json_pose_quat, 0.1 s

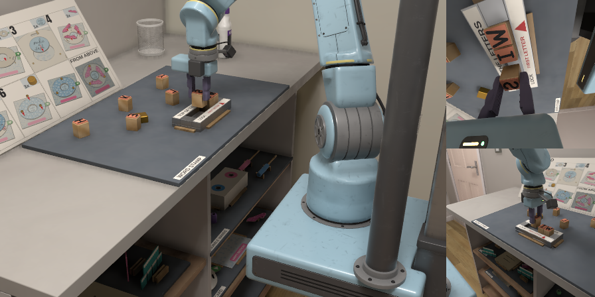R 437 -109 74, -1 -1 -100, -100 3 1, 28. Camera -181 1051 573, 40 -81 -44, -90 -44 0
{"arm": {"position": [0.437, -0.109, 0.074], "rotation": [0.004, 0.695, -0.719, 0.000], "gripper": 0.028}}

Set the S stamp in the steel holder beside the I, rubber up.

{"arm": {"position": [0.435, -0.114, 0.071], "rotation": [0.004, 0.709, -0.705, 0.001], "gripper": 0.000}}
